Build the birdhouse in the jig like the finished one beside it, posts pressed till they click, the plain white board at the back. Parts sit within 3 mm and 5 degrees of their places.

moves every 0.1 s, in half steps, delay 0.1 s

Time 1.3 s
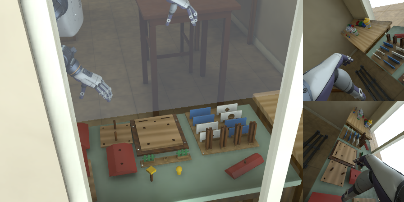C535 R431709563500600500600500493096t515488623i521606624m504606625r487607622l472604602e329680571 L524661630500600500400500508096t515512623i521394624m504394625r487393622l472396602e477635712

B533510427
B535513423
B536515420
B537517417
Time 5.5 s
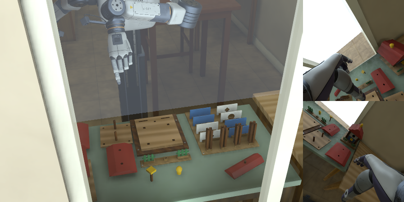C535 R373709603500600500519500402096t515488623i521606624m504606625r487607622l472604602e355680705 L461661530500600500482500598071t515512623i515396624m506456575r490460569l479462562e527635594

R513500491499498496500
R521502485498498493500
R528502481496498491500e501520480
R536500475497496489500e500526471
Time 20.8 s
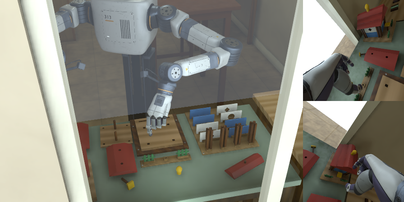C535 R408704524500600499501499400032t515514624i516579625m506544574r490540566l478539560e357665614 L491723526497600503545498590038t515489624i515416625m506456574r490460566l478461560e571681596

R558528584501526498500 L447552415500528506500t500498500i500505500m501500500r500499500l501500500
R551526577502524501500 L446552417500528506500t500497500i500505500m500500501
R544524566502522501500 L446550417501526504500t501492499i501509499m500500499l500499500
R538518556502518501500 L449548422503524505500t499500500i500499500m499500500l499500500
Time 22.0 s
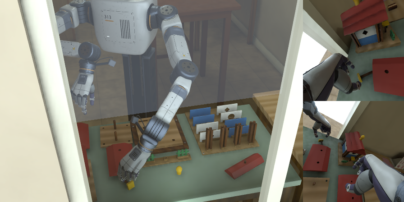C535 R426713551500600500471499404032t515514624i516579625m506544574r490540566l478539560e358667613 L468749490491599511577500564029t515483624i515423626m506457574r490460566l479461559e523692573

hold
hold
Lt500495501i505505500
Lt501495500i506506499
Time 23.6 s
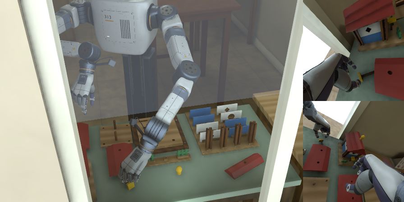C535 R426713551500600500471500404032t515514624i516579625m506544574r490540566l478539560e358667613 L469751489490599506571503571020t516478625i521428626m506456575r490460566l479461559e526694575

L498534499
L500530500
L500526500
L500518500
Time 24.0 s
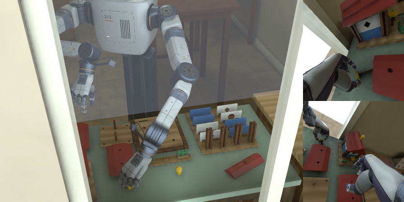C535 R426713551500600500471500404032t515514624i516579625m506544574r490540566l478539560e358667613 L469757489490599506570503571020t516478625i521428626m506456575r490460566l479461559e524697575

L500512500
hold
hold
hold
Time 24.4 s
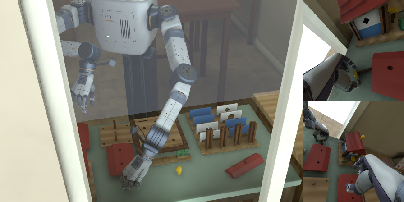C535 R426713551500600500471500404032t515514624i516579625m506544574r490540566l478539560e358667613 L469760489490599506570503571020t516478625i521428626m506456575r490460566l479461559e523698576

Lt500494500i500502500
Lt500495500i501504499
Lt500495500i501504499
Lt500495500i501504499
Lt500495500i500504499
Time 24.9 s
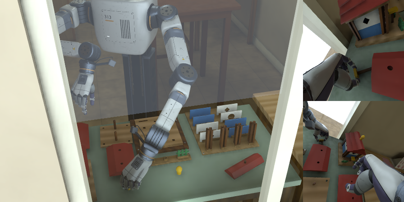C535 R426713551500600500471500404032t515514624i516579625m506544574r490540566l478539560e358667613 L469760489490599506570503571014t516473625i522432625m506456575r490460566l479461559e523698576

Lt500494499i501504499
Lt499493499
Lt499492499
Li500504499
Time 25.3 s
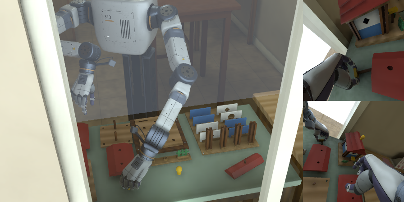C535 R426713551500600500471500404032t515514624i516579625m506544574r490540566l478539560e358667613 L469760489490599506570503571012t515471625i523432625m506456575r490460566l479461559e523698576

Lt500492499
hold
hold
L500498500
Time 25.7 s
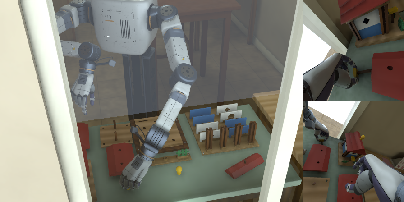C535 R426713551500600500471500404032t515514624i516579625m506544574r490540566l478539560e358667613 L469760489490599506570503571010t513469625i524431625m506456575r490460566l479461559e523698576

L500494500
L500486500
L498480499
L500470500
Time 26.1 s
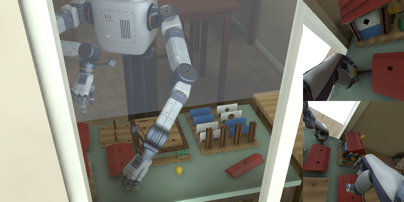C535 R426713551500600500471500404032t515514624i516579625m506544574r490540566l478539560e358667613 L469759489490599506570503571010t513468625i524431625m506456575r490460566l479461559e523697576

L500464500
L502460501
L500462500
L500474500
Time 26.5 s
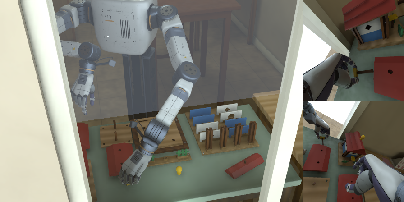C535 R426713551500600500471500404032t515514624i516579625m506544574r490540566l478539560e358667613 L469752489490599506570503571010t513468625i524431625m506456575r490460566l479461559e526695575

hold
hold
hold
L501480504494500498500e523490500
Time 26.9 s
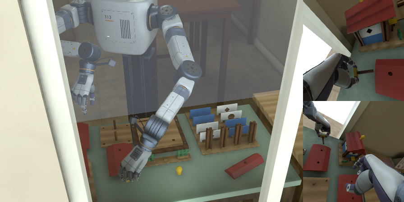C535 R426713551500600500471500404032t515514624i516579625m506544574r490540566l478539560e358667613 L469749489490599506570503571010t513468625i524431625m506456575r490460566l479461559e527694575

L503460513487502496500e548484505
L508450538477504492500
L513458564472506490500
L519472590468506487500
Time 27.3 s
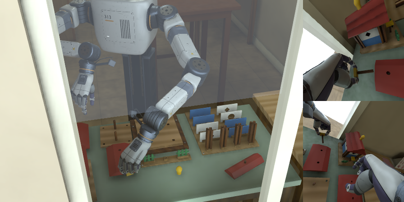C535 R426713551500600500471500404032t515514624i516579625m506544574r490540566l478539560e358667613 L470742493494600496572507569010t513468625i524431625m506456575r490460566l479461559e535692576

L521484603464506486500
L522496614463508485500
L522500616462508487500
L522502614463508485500
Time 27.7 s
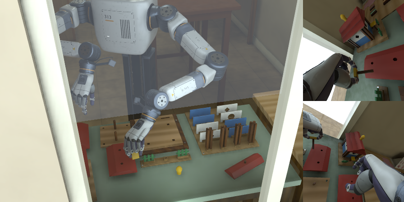C535 R426713551500600500471500404032t515514624i516579625m506544574r490540566l478539560e358667613 L475739512503596472576517563010t513468625i524431625m506456575r490460566l479461559e557691587

L521500612463508485500
L521502610463508485500
L523502610463506485500
L525504611461506485500
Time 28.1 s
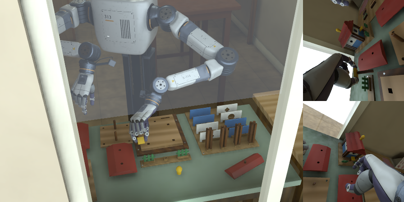C535 R426713551500600500471500404032t515514624i516579625m506544574r490540566l478539560e358667613 L479739533509585448580524554010t513468625i524431625m506456575r490460566l479461559e570693600

L524504608461506485500e539502552
L524504608461508485500
L524504606461508485500
L526506607461506483500
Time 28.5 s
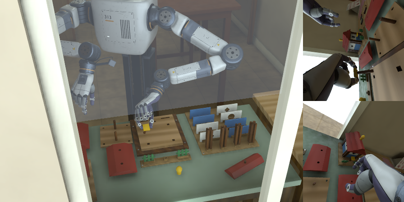C535 R426713551500600500471500404032t515514624i516579625m506544574r490540566l478539560e358667613 L484739554514567427585529543010t513468625i524431625m506456575r490460566l479461559e578694611

L525506604461506485500
L522504600463506485500
L520506591466506487500
L518508576472504488500
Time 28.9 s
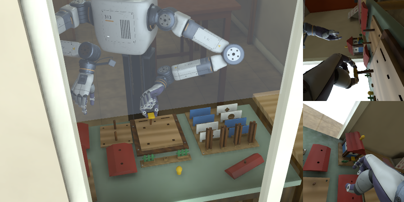C535 R426713551500600500471500404032t515514624i516579625m506544574r490540566l478539560e358667613 L489739573516546412590530532010t513468625i524431625m506456575r490460566l479461559e582696620

L516512563475504491500
L511514543483502493500
L507516527491502495500e496510505
L503512511
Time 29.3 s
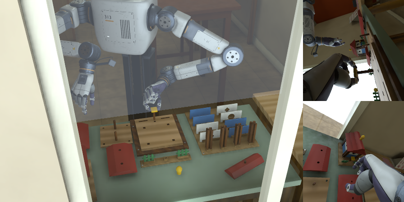C535 R426713551500600500471500404032t515514624i516579625m506544574r490540566l478539560e358667613 L492741585516532407592529526010t513468625i524431625m506456575r490460566l479461559e583699626

L499504502498500499500
hold
hold
hold
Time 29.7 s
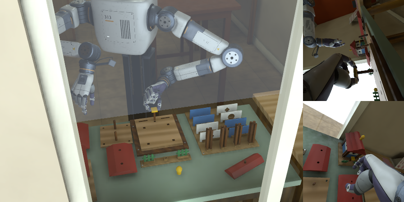C535 R426713551500600500471500404032t515514624i516579625m506544574r490540566l478539560e358667613 L492742585516531406592529526010t513468625i524431625m506456575r490460566l479461559e583700626

L500504500
L500506500498500499500
L500508500
L500508500
L500508500
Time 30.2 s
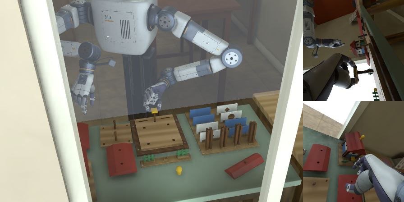C535 R426713551500600500471500404032t515514624i516579625m506544574r490540566l478539560e358667613 L492743585517530406592529525010t513468625i524431625m506456575r490460566l479461559e582701626

L500510500
L500510500
L500512500
L500512500
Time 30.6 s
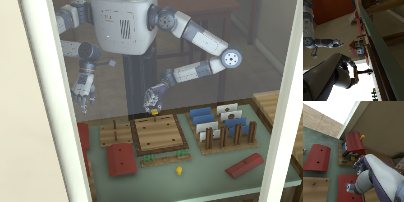C535 R426713551500600500471500404032t515514624i516579625m506544574r490540566l478539560e358667613 L492745585517530406592529525010t513468625i524431625m506456575r490460566l479461559e582702626

L500510500
L500506500
hold
hold
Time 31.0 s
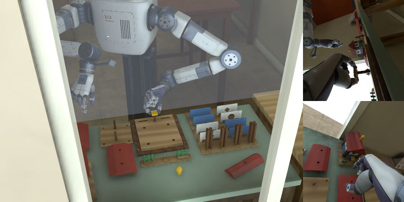C535 R426713551500600500471500404032t515514624i516579625m506544574r490540566l478539560e358667613 L492746585517530406592529525010t512468625i524431625m506456575r490460566l479461559e581702626

Lt501495499i499504499
Lt501498500i500501500
Lt500501500i500499500
Lt500503500i501497500
Lt500505499i501495500
Lt502519499i498486501
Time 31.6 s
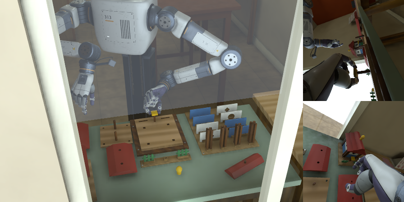C535 R426713551500600500471500404032t515514624i516579625m506544574r490540566l478539560e358667613 L492746585517530406592529525012t512470625i524429625m506456575r490460566l479461559e581703626

Lt502516499i494488501
Lt502511499i495495500
Li494503500
Lt501500500i496504499
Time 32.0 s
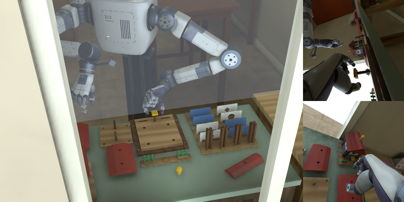C535 R426713551500600500471500404032t515514624i516579625m506544574r490540566l478539560e358667613 L492747585517530406592529525034t514486624i520417626m506456575r490460566l479461559e581703626

hold
hold
Li499500500
L500496500
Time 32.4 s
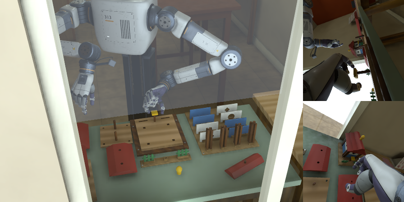C535 R426713551500600500471500404032t515514624i516579625m506544574r490540566l478539560e358667613 L492746585517530406592529525032t515486624i516421625m506456575r490460566l479461559e581703626

L500488500
L500478500
L500470500
L500472500
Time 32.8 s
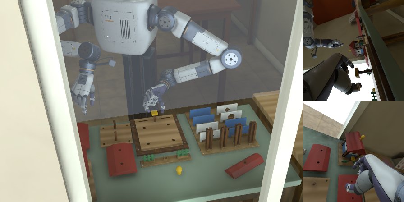C535 R426713551500600500471500404032t515514624i516579625m506544574r490540566l478539560e358667613 L492744585517530406592529525032t515486624i515421625m506456575r490460566l479461559e582702626

L500476500
L500474500
L500470500
L500476500
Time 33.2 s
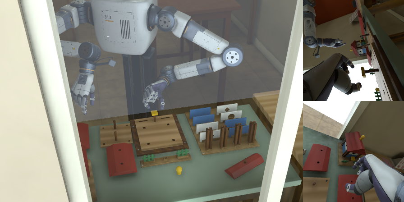C535 R426713551500600500471500404032t515514624i516579625m506544574r490540566l478539560e358667613 L492739585517530406592529525032t515486624i515421625m506456575r490460566l479461559e583699626

hold
hold
hold
L500502500
R500494500e500496500 Le497498497
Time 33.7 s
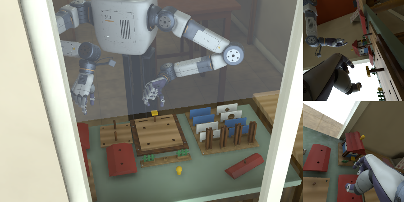C535 R426713551500600500471500404032t515514624i516579625m506544574r490540566l478539560e358667613 L492736585517530406592529525032t515486624i515421625m506456575r490460566l479461559e584698626

R500486500e500488500 L500502500e496494499
R500476500e500476500 Le494488500
R500468500e500468500 Le493484502
R500462500e500464500 Le491480504
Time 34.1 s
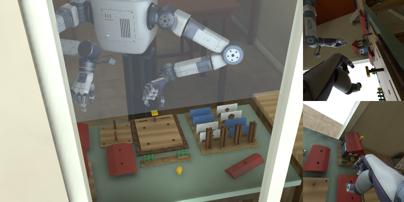C535 R426711551500600500471500404032t515514624i516579625m506544574r490540566l478539560e358665613 L492736585517530406592529525032t515486624i515421625m506456575r490460566l479461559e583697626

R500462500e500462500 Le491480504
R500466500e500464500 Le491480504
R500472500e500470500 L500500500500500500500e493484502
R500480500e500480500 Le496490501
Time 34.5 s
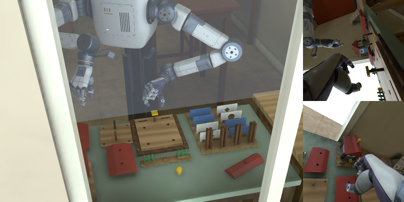C535 R426703551500600500471499404032t515514624i516579625m506544574r490540566l478539560e358658613 L492736585517529406592529525032t515486624i515421625m506456575r490460566l479461559e581693626

R500490500
hold
hold
hold
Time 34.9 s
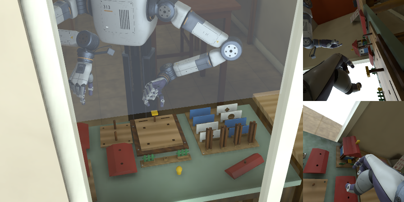C535 R426701551500600500471500404032t515514624i516579625m506544574r490540566l478539560e358655613 L492736585517530406592529525032t515486624i515421625m506456575r490460566l479461559e581691626

R500498500 L500476500
L500454500
L500444500
L500448500
